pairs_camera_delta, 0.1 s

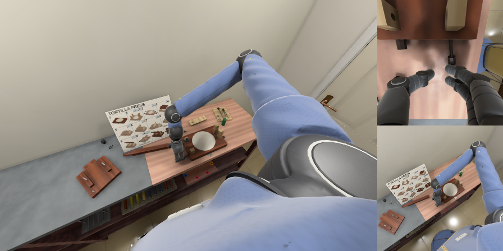R -79 204 860, -4 67 74, 36 70 -62, 23, tips 0 -24 176, 15 20 177, -15 23 178. Base. Head -30 49. Camera 1700, 0 -66 -75

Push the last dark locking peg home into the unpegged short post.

position x=+3 y=+0 z=+1 rotation rx=+0.3 ry=-0.1 rz=-1.2 grip=-1 thumb thumb_x=+0 thumb_y=+0 thumb_z=+0 index index_x=+0 index_y=+1 index_z=+0 middle middle_x=+0 middle_y=+0 middle_z=+0 | base forward=+0 left=+0 turn_left=+0.0
